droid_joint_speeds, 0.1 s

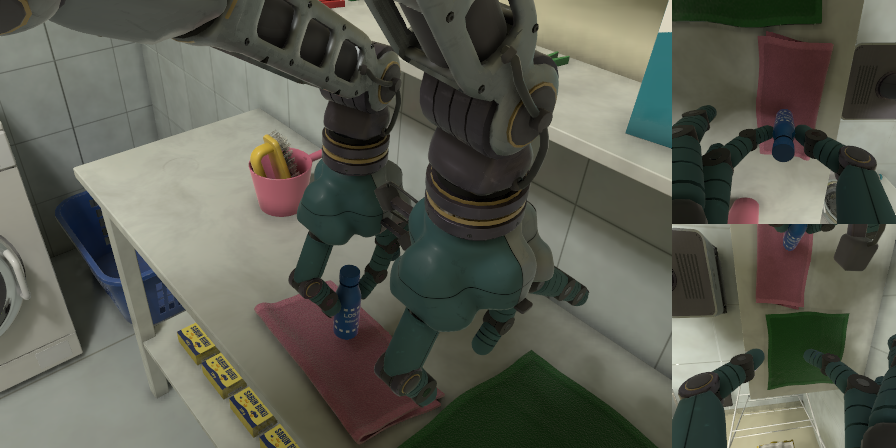R joints -10 39 -20 104 -7 29 -1, 713 -254 219, 14 5 -99, 99 0 14, 68, tips 0 -49 231, 37 164 207, 0 47 234, -37 164 206. L joints -48 85 -64 80 -122 -57 162, 757 -13 119, -1 2 -100, -100 1 1, 32, tips 0 31 231, 37 -124 232, 0 -29 233, -37 -124 232. Torso joints 212. Camera 321 -529 753, 50 62 -60, 78 -62 1

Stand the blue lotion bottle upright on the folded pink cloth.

[0.00, 0.00, 0.00, 0.01, 0.00, 0.00, 0.00, 0.66, 0.000, 0.000, 0.000, 0.000, 0.000, 0.000, 0.000, 0.000, 0.000, 0.000, 0.000, 0.000, 0.04, 0.09, 0.04, -0.06, 0.04, 0.05, 0.02, 0.92, 0.000, 0.000, 0.000, 0.000, 0.000, 0.000, 0.000, 0.000, 0.000, 0.000, 0.000, 0.000, 0.000]
